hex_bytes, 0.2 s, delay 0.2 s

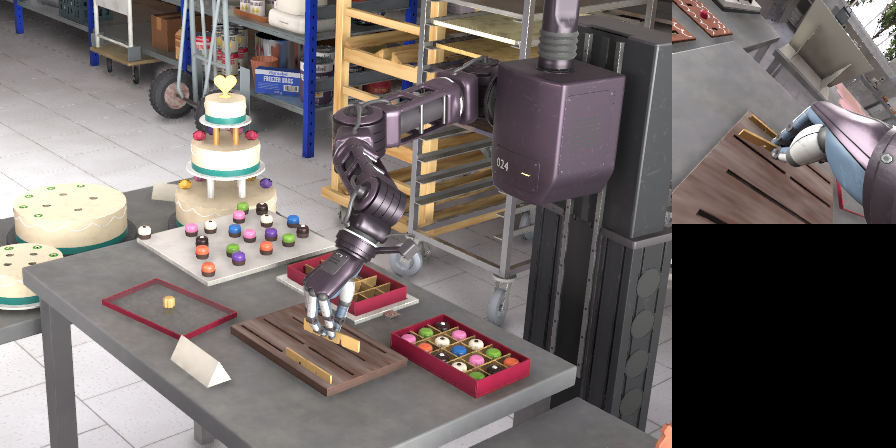R 15 761 1487, 0 100 0, -78 0 -63, 0, tips 12 32 105, 20 43 106, 6 46 105, -8 34 54, -18 33 48. Base. Camera 828, 1 37 93, 100 -3 0

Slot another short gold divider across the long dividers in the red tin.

800800800800800800FFF8117F6801800800800800800800800800800800800800800800800
